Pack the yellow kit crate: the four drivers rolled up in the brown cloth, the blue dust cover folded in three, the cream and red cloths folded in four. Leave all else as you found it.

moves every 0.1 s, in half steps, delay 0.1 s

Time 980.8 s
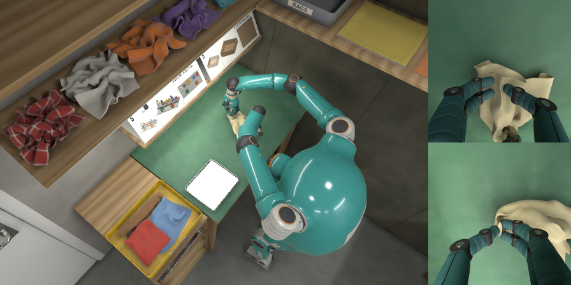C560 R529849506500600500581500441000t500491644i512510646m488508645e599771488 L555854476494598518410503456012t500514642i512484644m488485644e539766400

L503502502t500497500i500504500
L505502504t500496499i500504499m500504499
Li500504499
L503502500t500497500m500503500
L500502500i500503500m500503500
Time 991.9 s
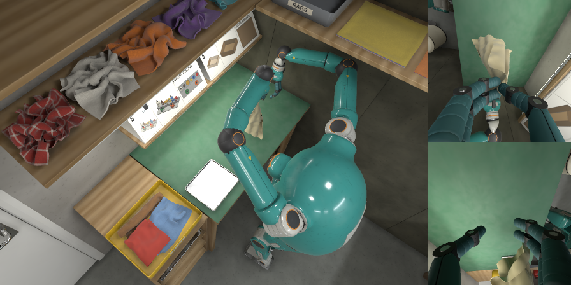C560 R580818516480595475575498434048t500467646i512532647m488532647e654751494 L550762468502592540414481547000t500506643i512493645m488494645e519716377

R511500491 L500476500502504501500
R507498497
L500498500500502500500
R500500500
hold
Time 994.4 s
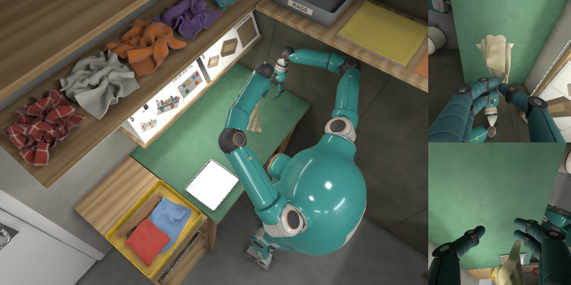C560 R582818515479594474574497433049t500466646i512533647m488532647e657750493 L550758468502591541416480550000t500506643i512493645m488494645e520715376

hold
hold
hold
hold
hold
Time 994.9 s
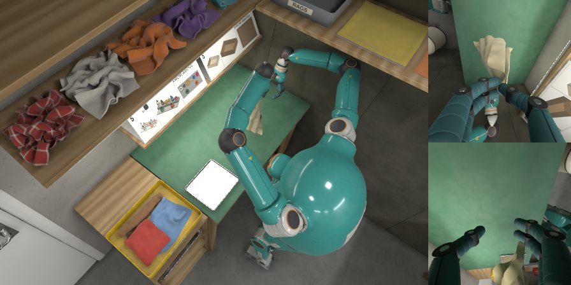C560 R582818515479594474574497433049t500466646i512533647m488532647e657750493 L550758468502591541416480550000t500506643i512493645m488494645e520715376

hold
hold
hold
hold
hold
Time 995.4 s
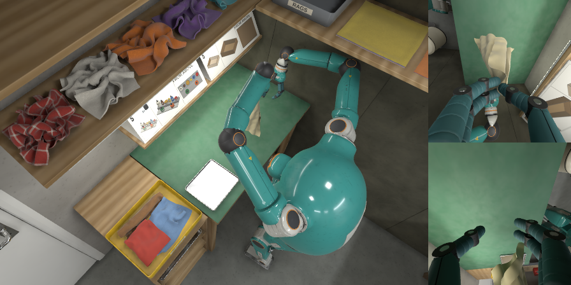C560 R582818515479594474574497433049t500466646i512533647m488532647e657750493 L550758468502591541416480550000t500506643i512493645m488494645e520715376

hold
hold
hold
hold
hold
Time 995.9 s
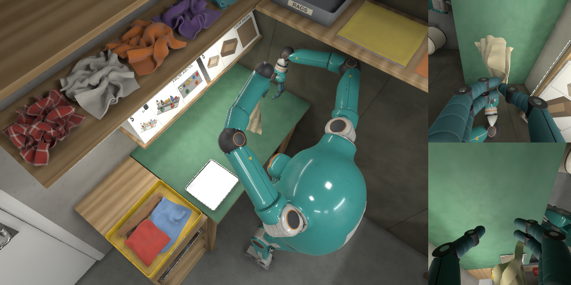C560 R582818515479594474574497433049t500466646i512533647m488532647e657750493 L550758468502591541416480550000t500506643i512493645m488494645e520715376

hold
hold
hold
hold
hold
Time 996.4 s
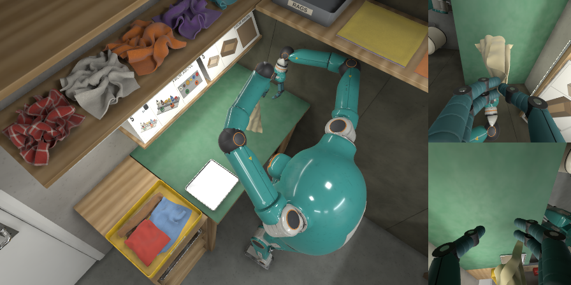C560 R582818515479594474574497433049t500466646i512533647m488532647e657750493 L550758468502591541416480550000t500506643i512493645m488494645e520715376

hold
hold
hold
hold
hold
hold
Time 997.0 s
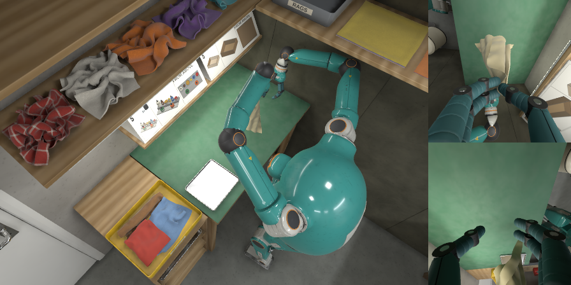C560 R582818515479594474574497433049t500466646i512533647m488532647e657750493 L550758468502591541416480550000t500506643i512493645m488494645e520715376

hold
hold
hold
hold
hold
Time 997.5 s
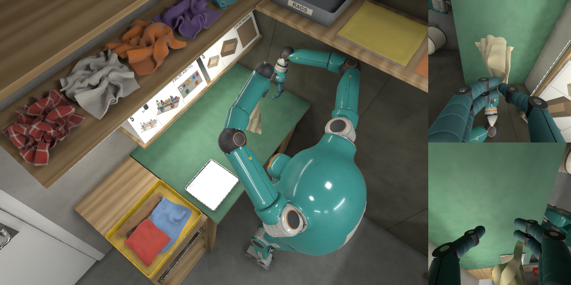C560 R582818515479594474574497433049t500466646i512533647m488532647e657750493 L550758468502591541416480550000t500506643i512493645m488494645e520715376

hold
hold
hold
hold
hold
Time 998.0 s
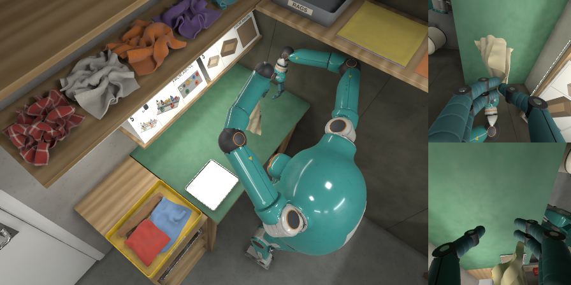C560 R582818515479594474574497433049t500466646i512533647m488532647e657750493 L550758468502591541416480550000t500506643i512493645m488494645e520715376

hold
hold
hold
hold
hold
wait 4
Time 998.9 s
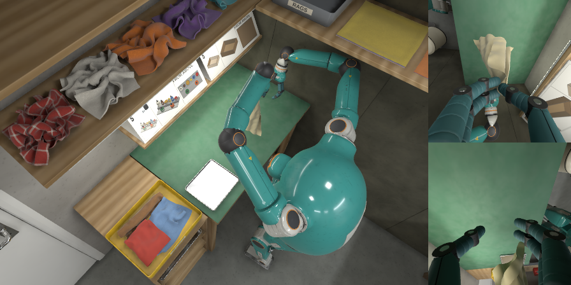C560 R582818515479594474574497433049t500466646i512533647m488532647e657750493 L550758468502591541416480550000t500506643i512493645m488494645e520715376

hold
hold
hold
hold
hold
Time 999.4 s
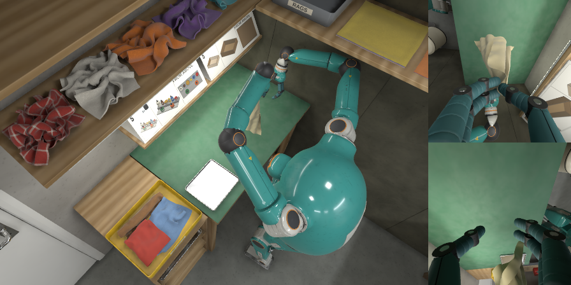C560 R582818515479594474574497433049t500466646i512533647m488532647e657750493 L550758468502591541416480550000t500506643i512493645m488494645e520715376

hold
hold
hold
hold
hold
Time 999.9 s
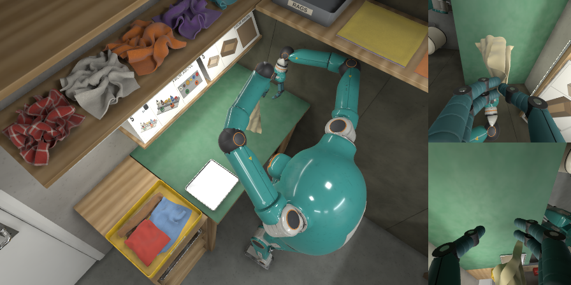C560 R582818515479594474574497433049t500466646i512533647m488532647e657750493 L550758468502591541416480550000t500506643i512493645m488494645e520715376

hold
hold
hold
R500500497 L500500497500504500500
R500500497497498500500 L499500494500510500500
R499500494496496502500 L497500493500516500500
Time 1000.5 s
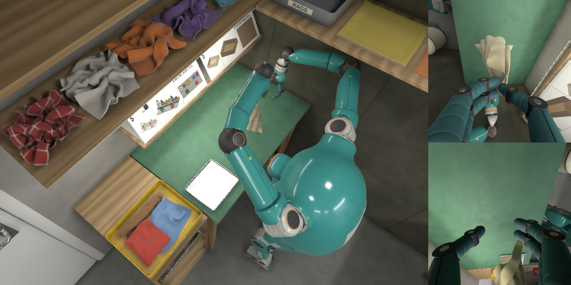C560 R582818514479594473574497433049t500466646i512533647m488532647e657750493 L550758468503591541416480551000t500506643i512493645m488494645e519715376

R497500493495496504500 L499502492500522500500
R497500493496496505500 L497502490500524500500
R499500492498496503500 L497502490500522500500
R499498492496496502500 L498502489500522500500
R499498492495494504500 L498502489500524500500
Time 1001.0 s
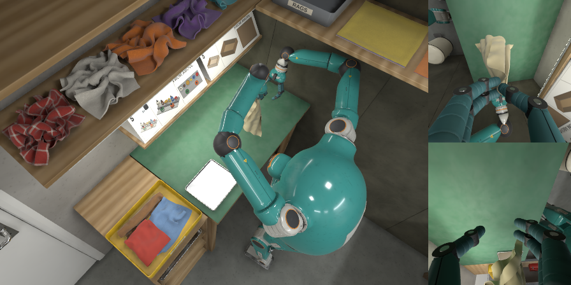C560 R581818513478593470577497436049t500466646i512533647m488532647e657750493 L550759465510591540427480566000t500506643i512494645m488494645e515717374

R499498492496494505500 L497504490500524500500
R499498492496496505500 L499502492500522500500
R499496492495496504500 L499502492500522500500
R497498490496494502500 L497502490500522500500
R497498490496494502500 L497502490500524500500
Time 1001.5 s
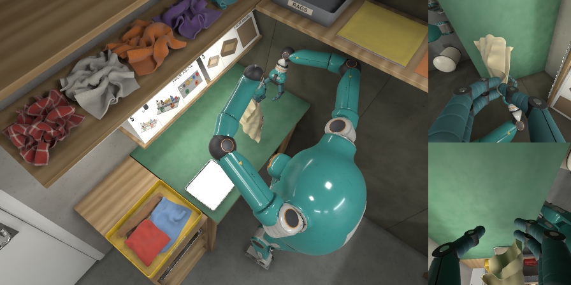C560 R581817510476590465580498440049t500466646i512533647m488532647e658751493 L550759462518591537443479580000t500506643i512494645m488494645e512721373

R497496490496494505500 L497502490500524500500
R497496490496496505500 L500502490500522500500
R498496489495496504500 L500502490500522500500
R498496489495494504500 L499502492500522500500
R498498489496494502500 L499504492500524500500
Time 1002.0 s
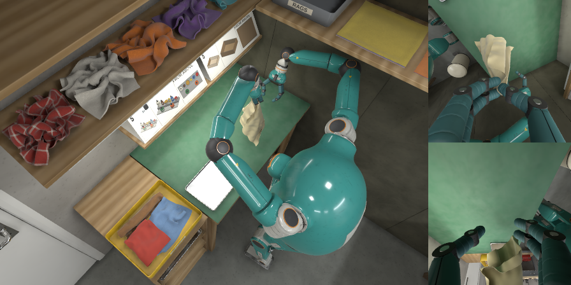C560 R580816507475588460583498444049t500466646i512533647m488532647e658751493 L549760460526591532462479590000t500506643i512494645m488494645e509724373

R497498488498496503500 L499504492500524500500
R497496488496496505500 L499502492500522500500i500511495
R498494489495494504500 L498502489500522500500
R498496489496494502500 L497502490500522500500
R497496488496496502500 L497502490500524500500
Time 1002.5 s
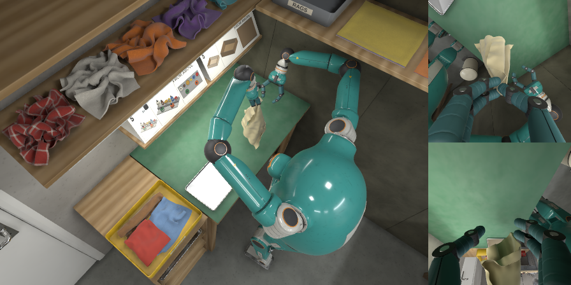C560 R579815504474586456586499448049t500466646i512533647m488532647e658751493 L549761457532591526482479596000t500506643i512494645m488494645e508727374

R497496488495496504500 L499502492500524500500
R498494489495496504500 L499504492500522500500
R497494488496496502500 L500504493500522500500
R497494488496496502500 L500502490500524500500
R495494486495496504500 L499502492500524500500
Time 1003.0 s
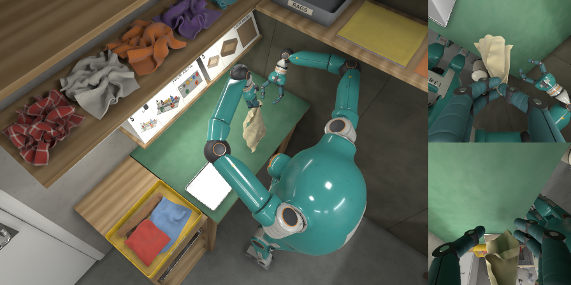C560 R579814501474583451588499452049t500466646i512533647m488532647e658752494 L549762454537591518504479598000t500506643i512494645m488494645e508730375

R496494485493496503500 L499502492500522500500
R496494485494496501500 L499504492497522500500
R498492486496496502500 L499502492500522500500
R498492486495496504500 L500502490500524500500
R497492483493496503500 L498502489500524500500
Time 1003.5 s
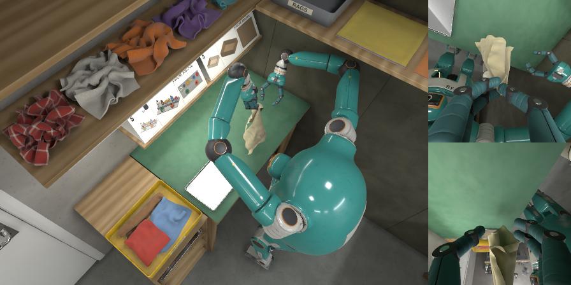C560 R577812497474580447589499455049t500466646i512533647m488532647e657752494 L548762452540591510525479595000t500506643i512494645m488494645e509732377

R496492482494494501500 L499504492500522500500
R496490485496494502500e494492501 L499504492500522500500
R496490485496496502500 L499502492500522500500
R494488484495498504500 L499502492500524500500
R496488482495496504500 L500502493499524502500
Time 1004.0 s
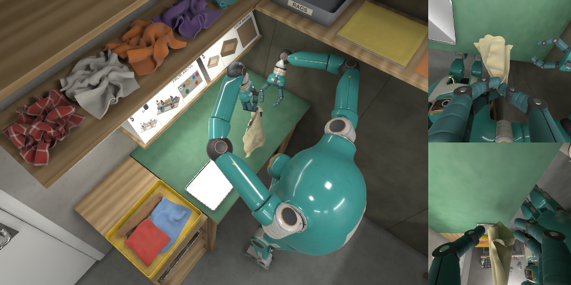C560 R576809492475577442591499459049t500466646i512533647m488532647e657751494 L548763449541591501545479587000t500506643i512494645m488494645e510734379

R497490483494496501500 L500502493499522502500
R496490482494496501500 L499502492500522500500
R494488481495496504500 L497504490500522500500
R496488482495496504500 L499504492500522500500
R496488482494496501500 L501502491500524500500
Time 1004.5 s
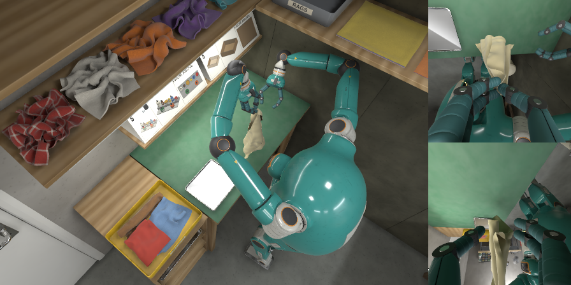C560 R575806487475574437593499462049t500466646i512533647m488532647e657751494 L548764446540591492562480575000t500506643i512494645m488494645e512734382

R496488482494496501500 L501502491500524500500e510490503
R496490485496496502500 L500502493500518500500e508484499
R498494489 L498500496500512500500
R499498494499498502500 L498502499
hold
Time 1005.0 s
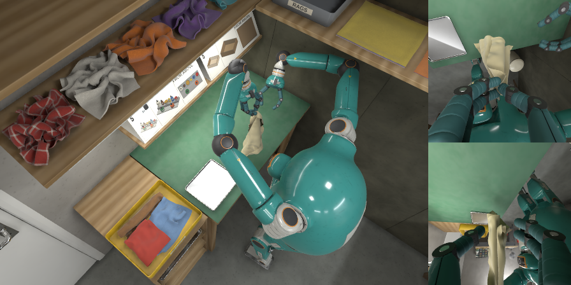C560 R574803483476571434594500465049t500466646i512533647m488532647e656751494 L548764444538591485575479563000t500506643i512494645m488494645e515733383

R500500500
hold
hold
hold
hold
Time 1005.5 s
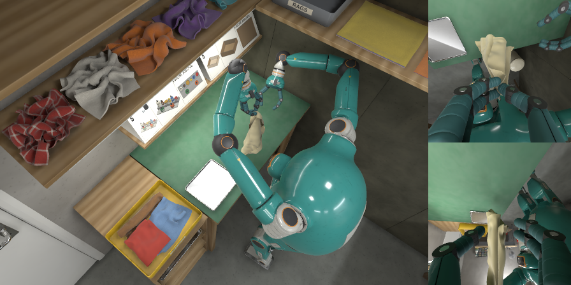C560 R574803483476571433594500466049t500466646i512533647m488532647e656751494 L548764444538591485575480562000t500506643i512494645m488494645e515733383

hold
hold
hold
hold
hold
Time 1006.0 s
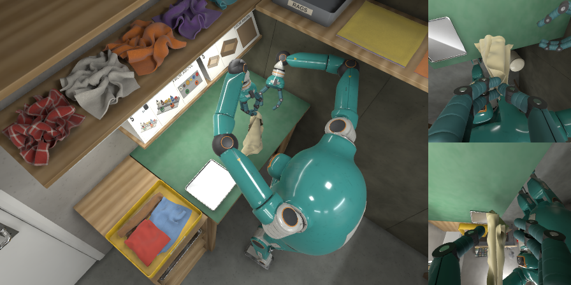C560 R574803483476571433594500466049t500466646i512533647m488532647e656751494 L548764444538591485575480562000t500506643i512494645m488494645e515733383

hold
hold
hold
hold
hold
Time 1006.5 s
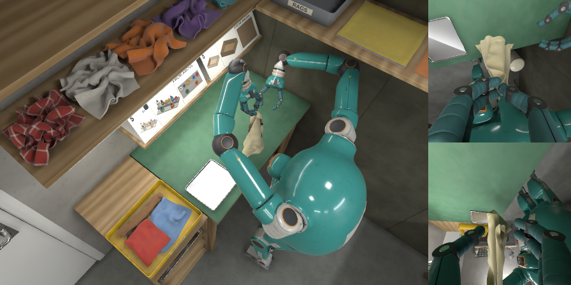C560 R574803483476571433594500466049t500466646i512533647m488532647e656751494 L548764444538591485575480562000t500506643i512494645m488494645e515733383

hold
hold
hold
hold
hold
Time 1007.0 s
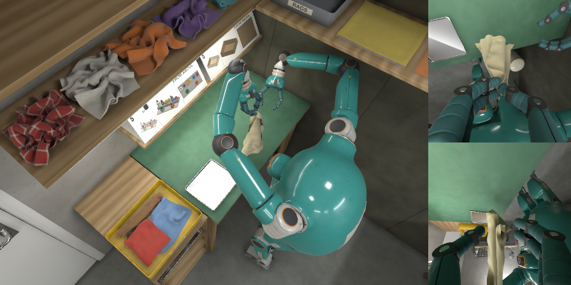C560 R574803483476571433594500466049t500466646i512533647m488532647e656751494 L548764444538591485575480562000t500506643i512494645m488494645e515733383

hold
hold
hold
hold
hold
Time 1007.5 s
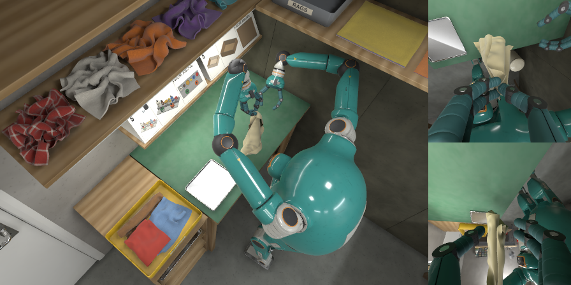C560 R574803483476571433594500466049t500466646i512533647m488532647e656751494 L548764444538591485575480562000t500506643i512494645m488494645e515733383

hold
hold
hold
hold
R500498493498504499500
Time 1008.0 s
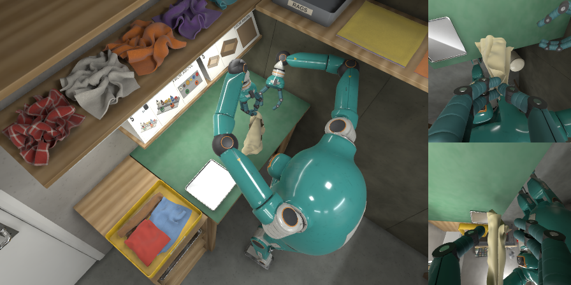C560 R574803483476571433594500466049t500466646i512533647m488532647e656751494 L548764444538591485575480562000t500506643i512494645m488494645e515733383

R498498486497508500500t500501500i500499500
R498498479496514502500
R497498473496516502500m500499500
R498500469496518502500i500499500
R498500469496518502500t500501500
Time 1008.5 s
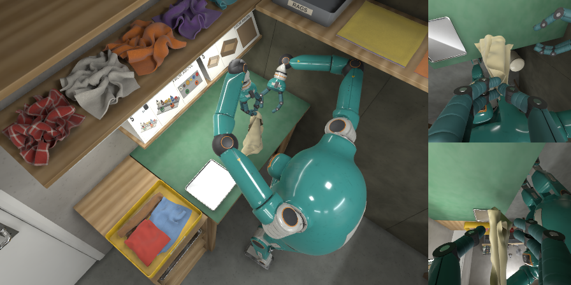C560 R573803477468568434590500456048t500467646i512532647m488532647e660749492 L548764444538591485575479562000t500506643i512494645m488494645e515733383

R497500470496516502500i500499500
R495502472496516502500m500498500
R497504470496516502500t500501500i500498500
R497506470499514502500i500499500
R497506470499514502500t500505499i500496499m500496499
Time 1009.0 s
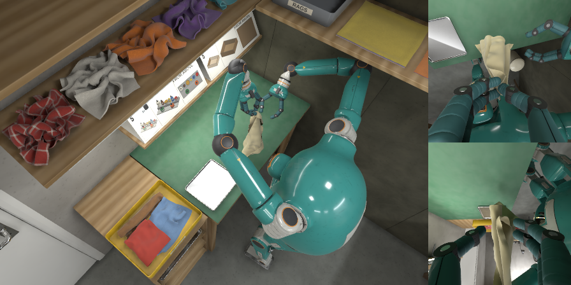C560 R572803469457566438582500443046t500468646i512531647m488530647e667746489 L548764444538591484575479562000t500506643i512494645m488494645e515733383

R495508472497514500500t500501500i500499500m500499500
R496506478497512500500t500501500i500499500
R497504483499508502500m500501500
hold
R500502497
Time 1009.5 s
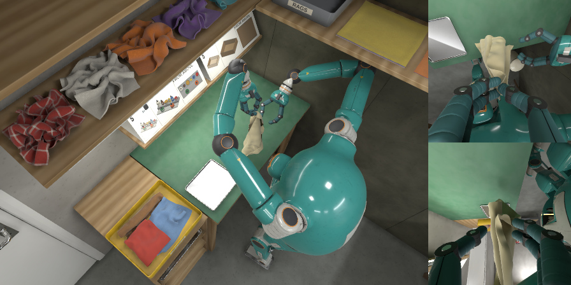C560 R571805463450564442576500435042t500470646i512529647m488529647e670744487 L548764444538591485575480562000t500506643i512494645m488494645e515733383

hold
hold
hold
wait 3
R493508493t500501500i500499500m500499500
R484514484t500503500i500497500m500498500
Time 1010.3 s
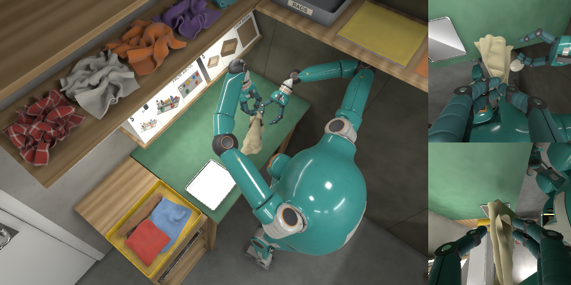C560 R571805463450564442576500435042t500470646i512529647m488529647e670744487 L548764444538591485575480562000t500506643i512494645m488494645e515733383

R480518480t500505499i500496499m500496499
R480516480t500503500i500497500m500496500
R482514480t500504499i500497499m500496499
R484512484t500509498i500493499m500493499
R488510489t500501500i500500501m500499500
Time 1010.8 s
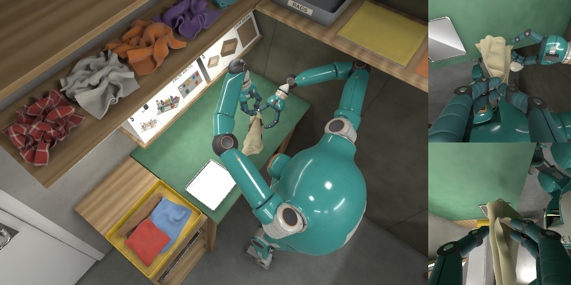C560 R566809458450564442576500435034t500474645i512526646m488525646e666748490 L548764444538591484575480562000t500506643i512494645m488494645e515733383

R493508493t500506498i500495499m500495499
Rt500498501i500500501m500500501
R498502499t500505499i500496499m500496499
Rt500500502i500499501m500499501
Rt500502501i500496500m500496500
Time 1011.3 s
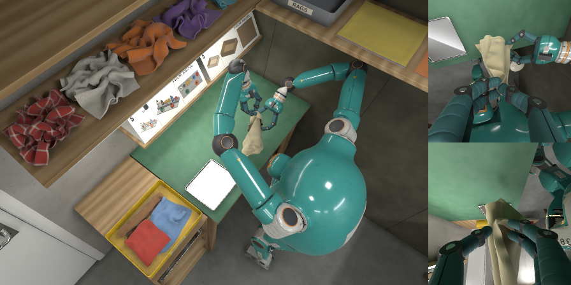C560 R564811456450564442576500435026t500479644i512522646m488521646e664750491 L548764444538591485575480562000t500506643i512494645m488494645e515733383

Rt500502501m500497501
Rt500504500i500496500m500496500
Rt500505500i500496500m500496500
Rt500504500i500496500m500495500
Rt500504500i500496500
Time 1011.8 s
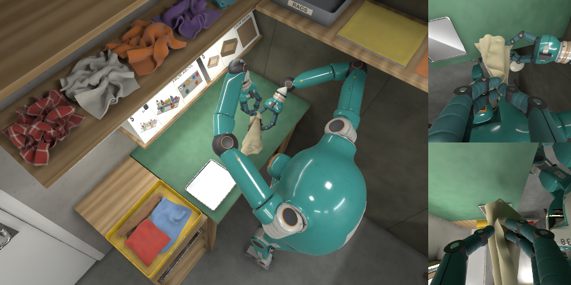C560 R564811456450564442576500435016t500484645i512517646m488516646e664750491 L548764444538591485575480562000t500506643i512494645m488494645e515733383

Rt500504500i500496500m500496500
Rt500504500i500496500m500495500
Rt500504500i500496500m500495500
Rt500504500i500496500m500495500
Rt500504500i500496500m500495500
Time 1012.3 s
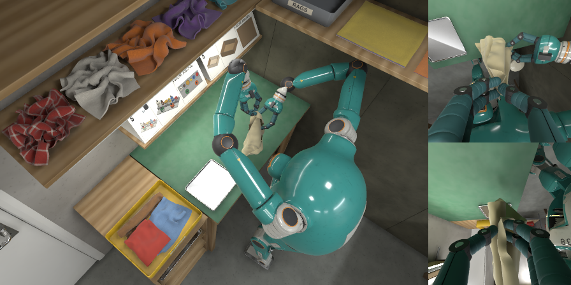C560 R564811456450564442576500435005t500489645i512512646m488510647e664750491 L548764444538591485575480562000t500506643i512494645m488494645e515733383

Rt500504500i500496500m500495500
Rt500504500i500496500m500495500
Rt500504500i500495500m500495500
Rt500505500i500495500m500494500
Rt500506500i500494500m500495499
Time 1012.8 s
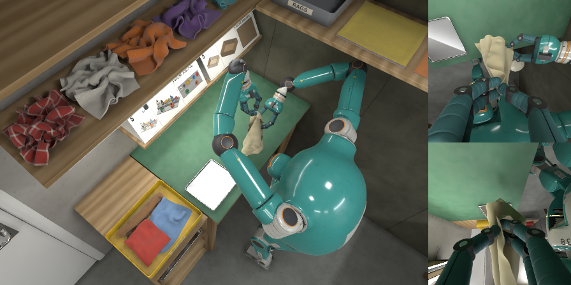C560 R564811456450564442576500435000t500493646i512507647m488505648e664750491 L548764444538591485575480562000t500506643i512494645m488494645e515733383

Rt500502499i500493499
Rt500511495i500491496m500490495
Rt500518490i500485493m500485492
Rt500524487i500482491m500481490
hold
